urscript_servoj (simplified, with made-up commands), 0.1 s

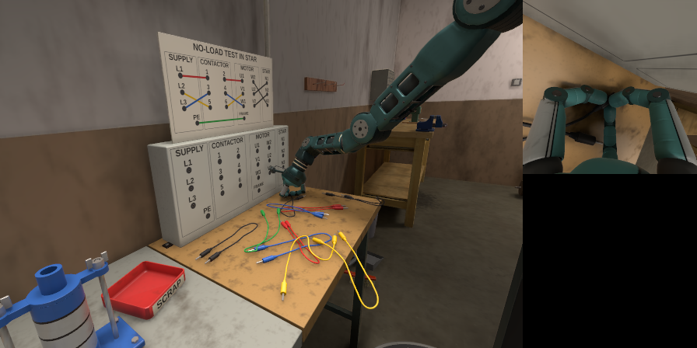R joints 26 38 40 34 -68 48, 630 -214 5, 44 -30 -85, -13 -95 27, 8, tips 0 -14 136, 7 4 133, -13 7 137. Torso joints 677. Base. Camera 147 667 381, 55 -79 -27, -82 -57 -4
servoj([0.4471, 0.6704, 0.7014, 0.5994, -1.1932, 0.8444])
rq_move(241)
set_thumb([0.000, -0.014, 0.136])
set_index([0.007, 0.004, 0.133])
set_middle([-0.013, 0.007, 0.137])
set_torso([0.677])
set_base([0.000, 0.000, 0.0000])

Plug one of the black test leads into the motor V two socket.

servoj([0.4470, 0.6619, 0.7246, 0.6020, -1.2058, 0.8523])
rq_move(255)
set_thumb([0.000, -0.010, 0.133])
set_index([0.006, 0.003, 0.134])
set_middle([-0.005, 0.002, 0.131])
set_base([0.000, 0.000, 0.0001])
